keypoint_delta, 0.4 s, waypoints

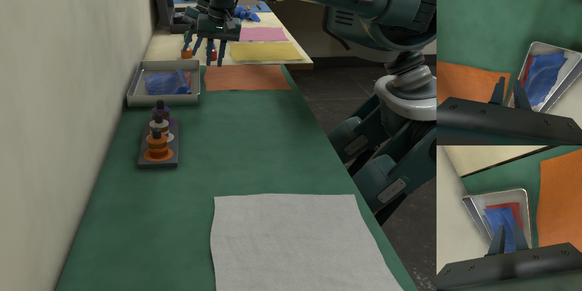R -94 364 1397, -40 90 -19, 91 42 4, 19. L -16 349 1215, -14 98 16, -99 -14 -5, 19. Base. Camera 449, -1 45 89, 100 1 0

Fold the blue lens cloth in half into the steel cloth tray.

L507498502502501501502500501 B500500500
